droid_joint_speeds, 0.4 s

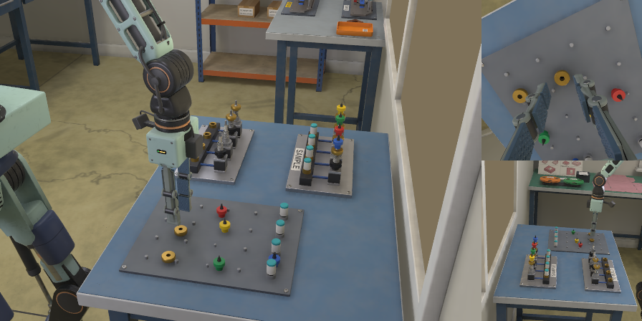R joints -10 35 -9 113 10 33 -4, 482 21 59, 1 0 -100, 3 100 0, 37. Torso joints 398. Base. Camera 863 -750 673, -27 82 -51, 95 31 0

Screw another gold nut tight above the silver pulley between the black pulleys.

[0.01, 0.04, 0.01, -0.01, 0.01, -0.02, -0.02, 0.73, 0.000, 0.000, 0.000, 0.000]
